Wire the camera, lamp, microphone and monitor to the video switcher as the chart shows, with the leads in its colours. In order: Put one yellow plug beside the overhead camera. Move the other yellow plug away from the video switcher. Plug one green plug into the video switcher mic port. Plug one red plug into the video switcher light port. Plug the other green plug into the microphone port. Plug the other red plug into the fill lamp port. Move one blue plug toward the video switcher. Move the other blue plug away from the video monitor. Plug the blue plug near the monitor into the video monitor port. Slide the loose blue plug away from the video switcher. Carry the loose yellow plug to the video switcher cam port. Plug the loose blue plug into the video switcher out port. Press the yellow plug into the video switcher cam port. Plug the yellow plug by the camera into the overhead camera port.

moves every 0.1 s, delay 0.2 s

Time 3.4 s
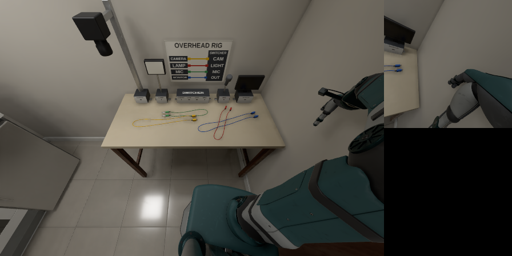C554 R642602346501600499571500570096t515488623i521606624m504606625e562529263 E512554

hold
R498507498
R496518496
R493530493
R491539491499500501500
R489543490
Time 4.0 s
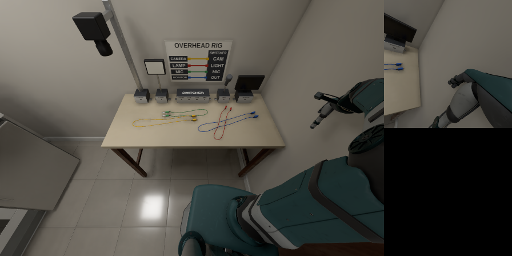C554 R640609344501600499571500570096t515488623i521606624m504606625e562529263 E512554

R489544490
R489544490
R489544489499500501500
R489544489
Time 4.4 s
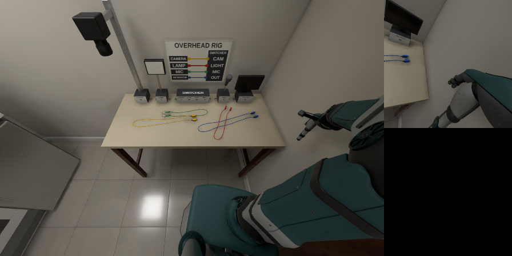C554 R635631339500600498571501570096t515488623i521606624m504606625e564529265 E512554

R489544490
R490540491
R492532492499500501500
R495520495
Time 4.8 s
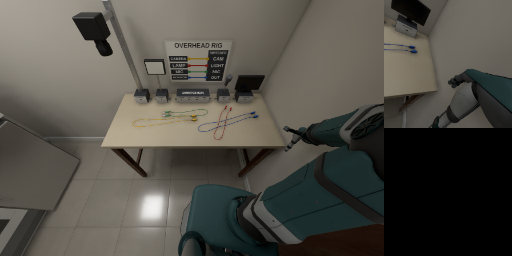C554 R631647335499600498571502570096t515488623i521606624m504606625e569531270 E512554

R498509498
hold
hold
hold
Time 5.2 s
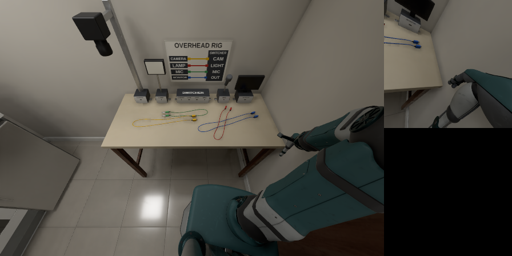C554 R630652334498600497571504570096t515488623i521606624m504606625e571532273 E512554

B500500502
B499500508
B498500517
B498500527
R499500500 B497500535
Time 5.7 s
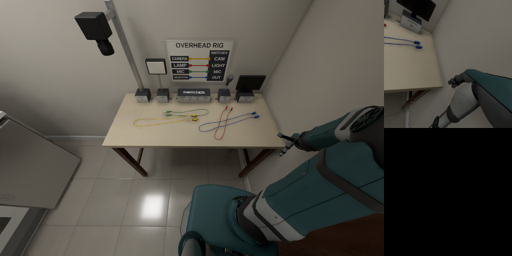C554 R630652334498600497571504570096t515488623i521606624m504606625e571532272 E512554

B496500542
B495500550
R499499500 B495500557
B494500563
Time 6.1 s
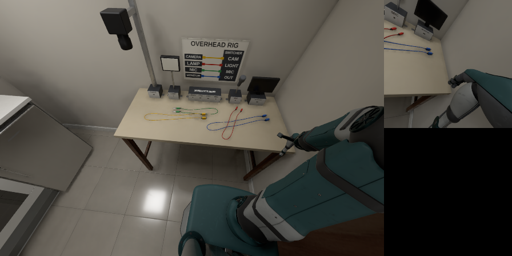C554 R630652334498600497571504570096t515488623i521606624m504606625e571532273 E512554

B494500568
B493500573
B493499577
B493499580
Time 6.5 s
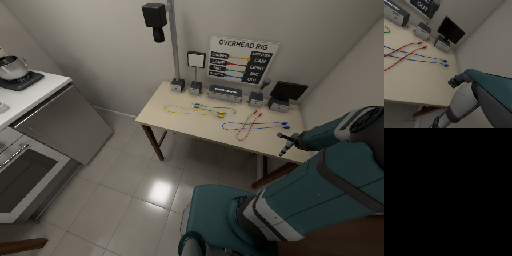C554 R629652334498600497571504570096t515488623i521606624m504606625e571532272 E512554

B493499581
B492499582
B492499583
B492499583
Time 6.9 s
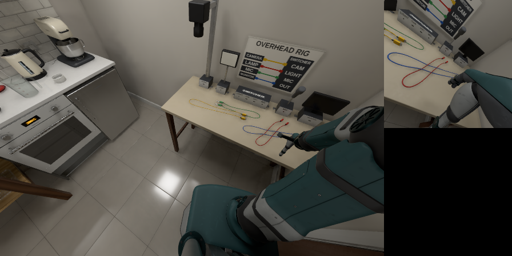C554 R629652334498600497571504570096t515488623i521606624m504606625e571532272 E512554

B492499581
B493499578
B493499575
B494499571
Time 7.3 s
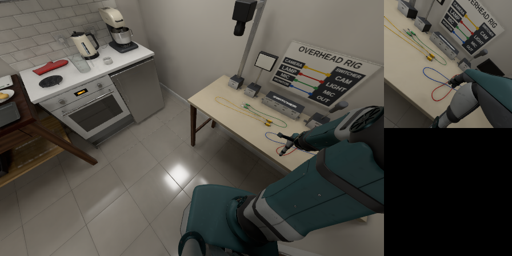C554 R629652334498600497571504570096t515488623i521606624m504606625e571532273 E512554

B494499566
B495499560
B495500553
B496500546
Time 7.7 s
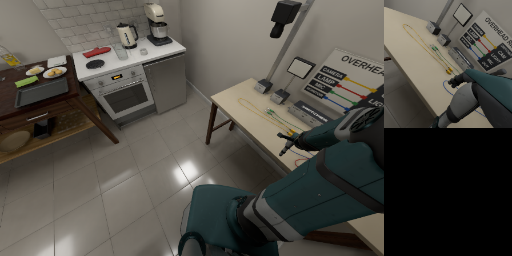C554 R629652334498600497571504570096t515488623i521606624m504606625e571532272 E512554

B496500539
R500500500 B497500531
B498500523
R501500500 B499500515
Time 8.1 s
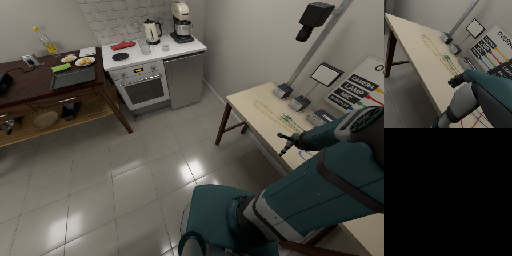C554 R629652334498600497571504570096t515488623i521606624m504606625e571532272 E512554

hold
B506500498
B516500492
B527499488
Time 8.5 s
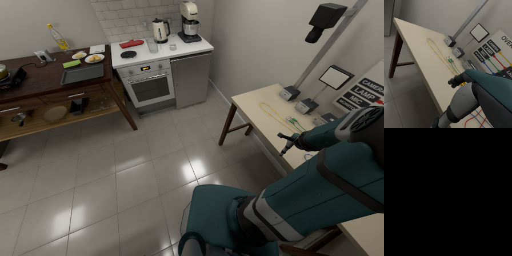C554 R630652334498600497571504570096t515488623i521606624m504606625e571532273 E512554

B536499484
B546499481
B554499478
R501501501 B560499474
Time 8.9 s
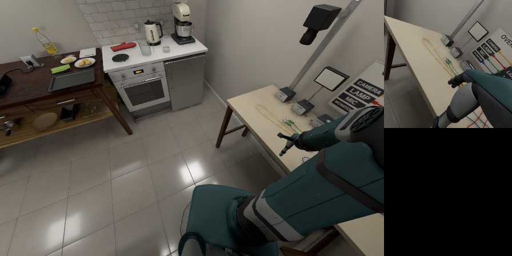C554 R630652334498600497571503570096t515488623i521606624m504606625e571532270 E512554

B564498471
B567498470
B567498471
B566498471
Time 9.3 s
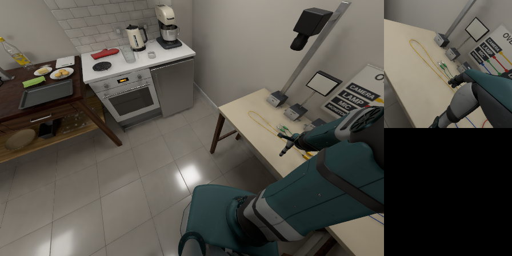C554 R630652334498600497571504570096t515488623i521606624m504606625e571532273 E512554

B563498472
B558499475
B551499478
B543499480
